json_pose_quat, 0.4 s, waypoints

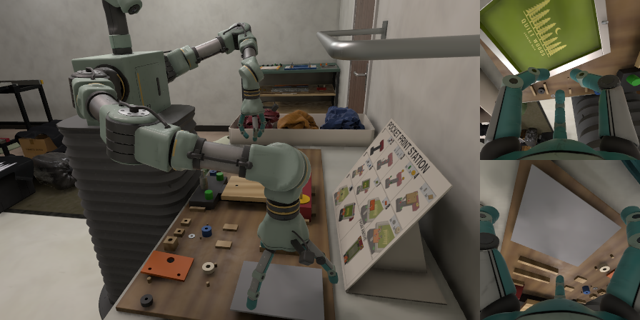R 584 -472 66, -1 0 -100, -100 0 1, 142, tips 0 -97 137, 84 48 137, -84 48 138. L 416 177 141, 0 0 -100, 34 -94 0, 39, tips 0 27 147, 24 -14 146, -24 -14 146. Base. Camera 623 -947 521, -21 90 -39, 98 21 -6
{"right": {"position": [0.584, -0.472, 0.066], "rotation": [0.001, 0.708, -0.706, -0.002], "gripper": 0.142, "thumb": [0.000, -0.097, 0.137], "index": [0.084, 0.048, 0.137], "middle": [-0.084, 0.048, 0.138]}, "left": {"position": [0.416, 0.177, 0.141], "rotation": [0.000, -0.985, -0.174, 0.000], "gripper": 0.039, "thumb": [0.000, 0.027, 0.147], "index": [0.024, -0.014, 0.146], "middle": [-0.024, -0.014, 0.146]}, "base": [0.000, 0.000, 0.000]}

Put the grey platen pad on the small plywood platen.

{"right": {"position": [0.584, -0.474, 0.066], "rotation": [0.002, 0.708, -0.706, 0.000], "index": [0.084, 0.049, 0.137], "middle": [-0.084, 0.049, 0.137]}, "left": {"position": [0.416, 0.178, 0.140], "gripper": 0.038}, "base": [-0.001, 0.001, 0.000]}
